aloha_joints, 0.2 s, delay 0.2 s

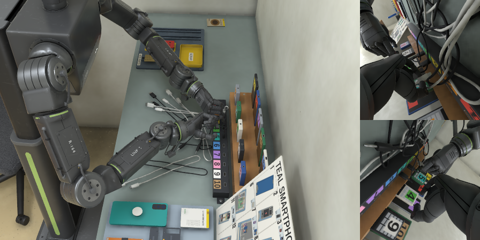R joints 17 31 -58 106 -48 -27 -6, 520 -32 105, 98 -12 -14, 12 99 0, 13, tips 14 21 91, 14 58 91, 5 37 63, -9 34 55, -18 32 50. L joints 24 41 -60 103 -26 -18 -7, 540 93 70, 94 6 -35, -6 100 -1, 4, tips 15 -27 91, 16 -49 92, 6 -38 52, -9 -36 47, -18 -35 43. Torso joints 793. Base. Camera 492 -991 1109, -7 70 -71, 99 11 0
[0.410, 0.715, -1.043, 1.793, -0.445, -0.312, -0.124, 0.05, 0.015, -0.027, 0.091, 0.016, -0.049, 0.092, 0.006, -0.038, 0.052, -0.009, -0.036, 0.047, -0.018, -0.035, 0.043, 0.297, 0.533, -1.007, 1.851, -0.830, -0.473, -0.099, 0.16, 0.014, 0.021, 0.091, 0.014, 0.058, 0.091, 0.005, 0.037, 0.063, -0.009, 0.034, 0.055, -0.018, 0.032, 0.050, 0.793, 0.000, 0.000, 0.000]

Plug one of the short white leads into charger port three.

[0.417, 0.719, -1.044, 1.769, -0.446, -0.257, -0.121, 0.00, 0.015, -0.034, 0.088, 0.017, -0.042, 0.088, 0.006, -0.038, 0.052, -0.009, -0.036, 0.047, -0.018, -0.034, 0.044, 0.262, 0.547, -1.008, 1.893, -0.848, -0.492, -0.104, 0.17, 0.014, 0.021, 0.090, 0.014, 0.058, 0.091, 0.005, 0.036, 0.063, -0.009, 0.034, 0.056, -0.017, 0.032, 0.050, 0.793, 0.000, 0.000, 0.000]
